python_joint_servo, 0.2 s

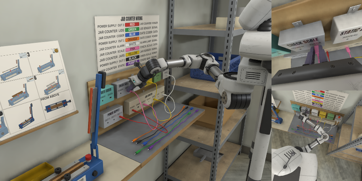R joints 59 105 -81 119 -116 76 75, 810 -11 237, 70 -12 -70, -16 -99 0, 15. Torso joints 623. Base. Camera 174 1096 654, 45 -83 -32, -88 -47 -1
arm.servo_j([1.038, 1.829, -1.415, 2.070, -2.027, 1.330, 1.309])
arm.gripper.move(0.015)
torso.move(0.623)
base.move(0.000, 0.000, 0.000)

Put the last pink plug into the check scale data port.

arm.servo_j([1.038, 1.829, -1.414, 2.071, -2.025, 1.330, 1.309])
arm.gripper.move(0.030)
